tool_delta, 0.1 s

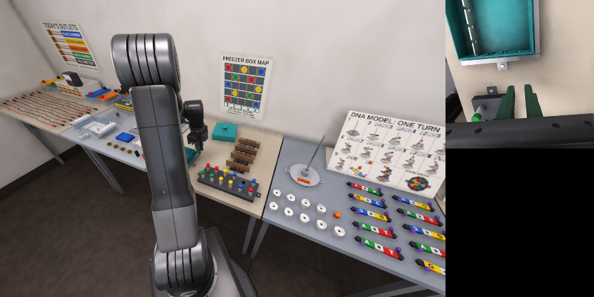R -115 552 606, 0 100 0, 41 0 91, 15. Base. Camera 1443, 0 67 74, 100 0 0

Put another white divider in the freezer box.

R457528501500499500500 B500500500
